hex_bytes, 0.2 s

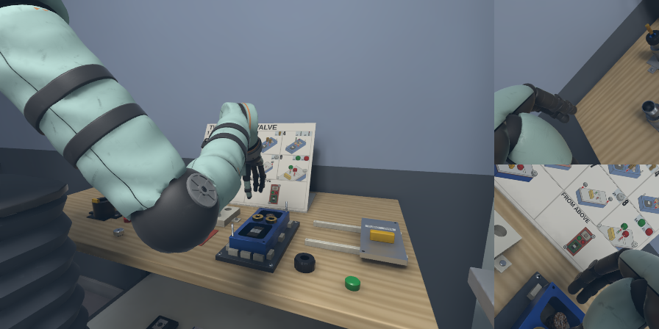R 9 203 634, 0 100 0, 41 0 91, 38, tips 13 14 105, 18 65 105, 3 65 105. L -636 -7 902, 0 100 0, -41 0 -91, 81, tips 13 10 103, 18 -89 104, 3 -90 105. Base. Camera 321, -1 21 98, 100 3 0

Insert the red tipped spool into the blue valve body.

A478597F78008008008618008008008008008008008008007F97FC803800800800000800800800800800800800800800800800800
